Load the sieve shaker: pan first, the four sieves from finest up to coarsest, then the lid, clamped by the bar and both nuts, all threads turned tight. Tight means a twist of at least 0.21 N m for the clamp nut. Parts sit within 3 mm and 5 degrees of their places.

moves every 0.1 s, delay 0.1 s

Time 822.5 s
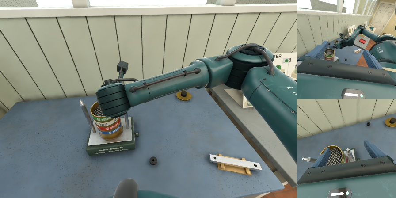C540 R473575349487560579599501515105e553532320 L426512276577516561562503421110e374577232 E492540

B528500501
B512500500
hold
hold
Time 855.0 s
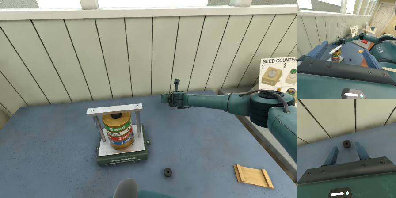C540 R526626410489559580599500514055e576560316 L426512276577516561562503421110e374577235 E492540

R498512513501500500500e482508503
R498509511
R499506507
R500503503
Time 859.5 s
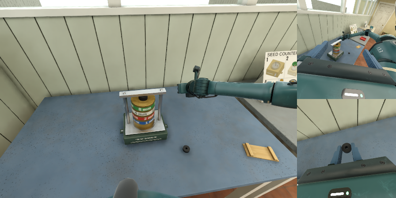C540 R545603403489559580599500514028e598545306 L426512276577516561562503421110e373577234 E492540

B483521500
B487516500
B492510500
hold
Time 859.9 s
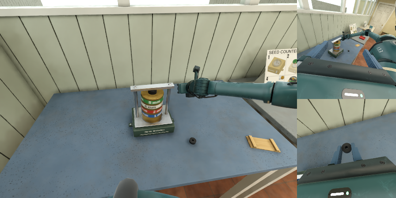C540 R545603403489559580599500514028e599545308 L426512276577516561562503421110e374577235 E492540

hold
hold
hold
hold
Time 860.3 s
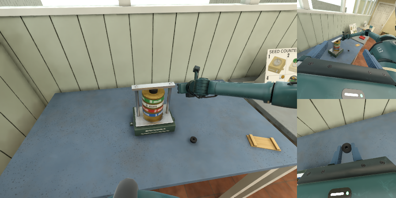C540 R545604403489559580599500514028e599545308 L426512276577516561562503421110e374577235 E492540

hold
hold
R502496494500498500500
R505490486500497500500
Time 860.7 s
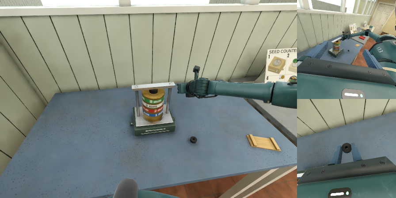C540 R545603403489559580599500514028e600544307 L426512276577516561562503421110e374577235 E492540

R508483476500495500500
R508478467499492499500
R504472461499490499500
R498468457499490499500e527482470 Le500500500
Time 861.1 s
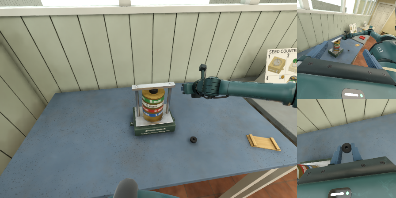C540 R548593389480559578597499525028e612539297 L426512276577516561562503421110e374577235 E492540

R490465457500489500500e521483473
R482464460500489500500
R475465464499489500500
R470465468499489500500
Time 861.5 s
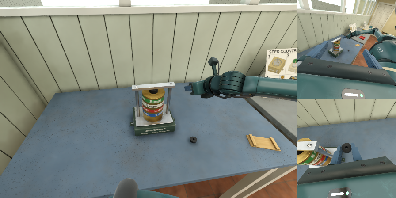C540 R543580373470559575592498538028e619533288 L426513276577516561562503421110e374577235 E492540

R468469474500489500500
R469474480501489501500
R477483488501491502500
R487491494501494502500e498493501
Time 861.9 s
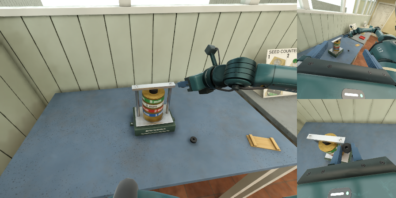C540 R530567363458559569585499553028e618530288 L426513276577516561562503421110e374577235 E492540

R494497498e498494501
R498499500500499500500e499499501
hold
hold
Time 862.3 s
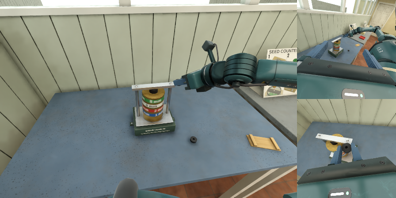C540 R527566362455558568583500556028e618529288 L426512276577516561562503421110e374577235 E492540

hold
hold
R497501506
R494502512
R492503515500500499500
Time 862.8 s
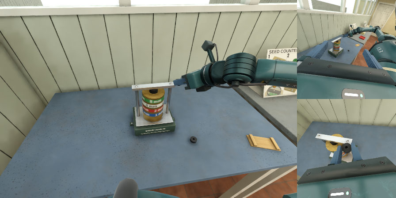C540 R526566365455558568583500556028e616529290 L426512276577516561562503421110e374577235 E492540

R492503516500501499500
R492503515
R493502512
R496502507500500499500
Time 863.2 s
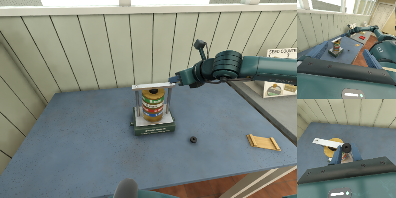C540 R523568370456559568583499555028e612528296 L426512276577516561562503421110e374577235 E492540

R498503503
R499503501
R499503501
R499503500
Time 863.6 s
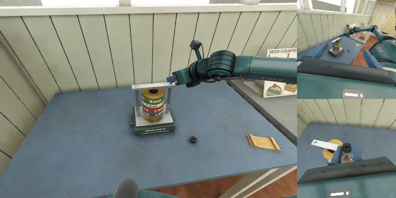C540 R522569372456559568583498555028e611528297 L426512276577516561562503421110e374577235 E492540

R500504500
R500504500
R500503501
R500502500
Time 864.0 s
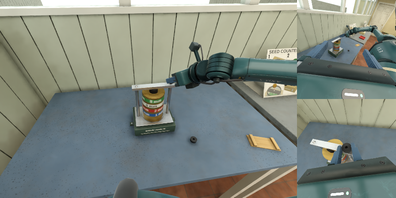C540 R522570372456559568583499555028e611529297 L426512276577516561562503421110e374577235 E492540

hold
hold
R500501500500500500515
hold
hold
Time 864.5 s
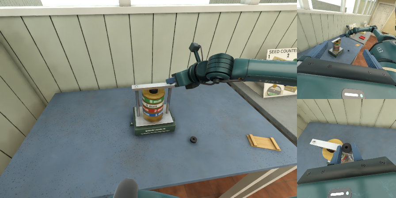C540 R522571372456559568583499555039e611529297 L426512276577516561562503421110e374577235 E492540

hold
R500500500
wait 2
R503496495
R506492490
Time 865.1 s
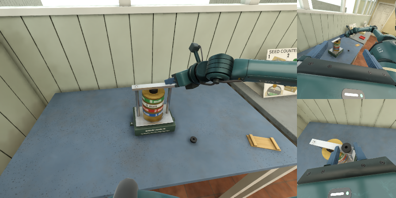C540 R523570370456559568583499555043e612529297 L426512276577516561562503421110e374577235 E492540

R507490490499500499500
R505492493498499498511e504491494
R502493498496497494500
R500493501494496489500
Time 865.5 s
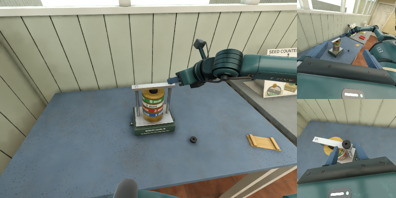C540 R524566368457563565582497557054e613526295 L426512276577516561562503421110e374577235 E492540

R499493503492495486500
R499493504490494485500
R499495504490493486500
R499496503490492486500
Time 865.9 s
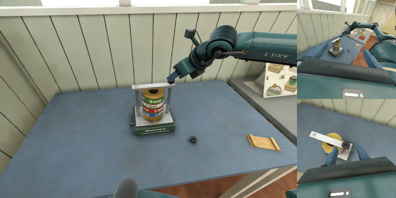C540 R524564369467579552575489565054e605519300 L426512276577516561562503421110e374577235 E492540

R499498502489492486500
R499499502489491487500
R499500502489490487500
R500501502489490488500
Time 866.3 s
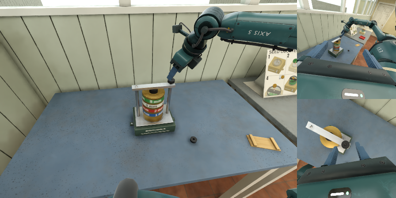C540 R523563370480593531560487579054e595514306 L426512276577516561562503421110e374577235 E492540

R500502501490489488500
R500502501490489489500
R499502502489488490500
R499502502489488490500
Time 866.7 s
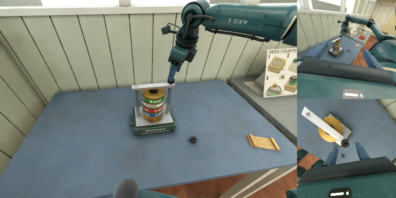C540 R523564371490598515546492588054e585513312 L426512276577516561562503421110e374577235 E492540

R499503501491488491500
R499502501492489493500
R499501501494492496500
R499501501497495497500
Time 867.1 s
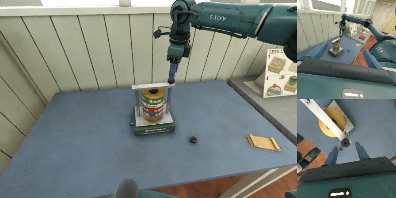C540 R523565371499600501530499595054e575514316 L426512276577516561562503421110e374577235 E492540

hold
hold
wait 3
R501500501
hold
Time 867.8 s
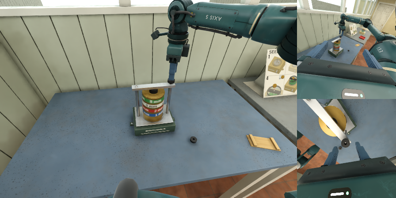C540 R522565371500600501529499596054e574514316 L426512276577516561562503421110e374577235 E492540

hold
hold
R499504499499500500500
R498508499
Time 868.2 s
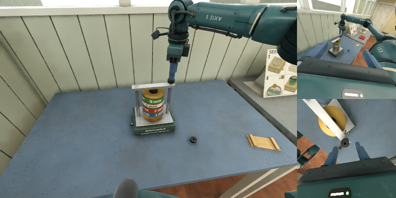C540 R523565371500600500529500596054e574514316 L426512276577516561562503421110e374577235 E492540

R497512499
R497515498
R499513499
R500509500
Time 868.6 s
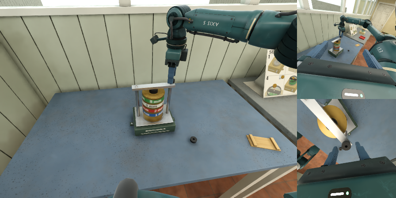C540 R522571371500600500529500596054e574516317 L426512276577516561562503421110e374577235 E492540

R500505500
hold
hold
R500500500500500500460
